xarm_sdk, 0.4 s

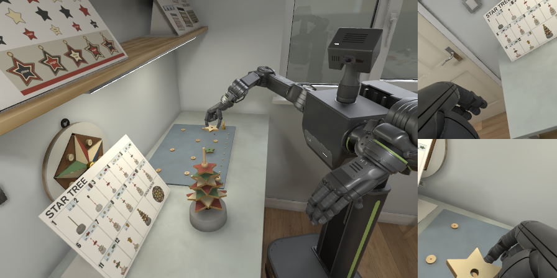R 491 -253 196, 19 38 -91, 89 -46 0, 20, tips 13 17 104, 13 61 105, 6 38 52, -8 35 47, -18 35 43. L 363 437 345, 0 0 -100, -100 0 0, 81, tips 13 10 103, 18 -89 104, 3 -90 105, -11 -90 102, -24 -88 86. Base. Camera 635 746 704, -11 -86 -49, -99 15 -5
right.set_servo_cartesian([491.1, -253.5, 196.4, -179.8, -25.0, 62.5])
right.set_gripper_position(212)
right.move_thumb(12.6, 16.7, 104.2)
right.move_index(12.8, 61.0, 105.3)
right.move_middle(5.5, 37.9, 52.3)
right.move_ring(-8.1, 35.1, 46.8)
right.move_little(-18.5, 35.1, 42.6)
left.set_servo_cartesian([363.0, 437.2, 345.5, 179.9, 0.0, -90.0])
left.set_gripper_position(850)
left.move_thumb(12.6, 10.4, 103.3)
left.move_index(17.7, -89.1, 104.2)
left.move_middle(3.3, -89.6, 105.2)
left.move_ring(-10.6, -90.1, 102.1)
left.move_little(-23.7, -87.9, 85.7)
base.move(0.0, 0.0, 0.0)

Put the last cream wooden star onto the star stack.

right.set_servo_cartesian([513.5, -157.4, 254.4, -179.9, -25.8, 70.8])
right.set_gripper_position(50)
right.move_thumb(13.6, 31.3, 101.0)
right.move_index(14.5, 46.2, 102.0)
right.move_middle(5.5, 37.9, 52.2)
right.move_ring(-8.1, 35.2, 46.7)
right.move_little(-18.2, 35.1, 42.6)
left.set_servo_cartesian([362.7, 437.5, 345.5, 179.9, -0.1, -90.0])
base.move(-0.1, 0.0, 0.0)
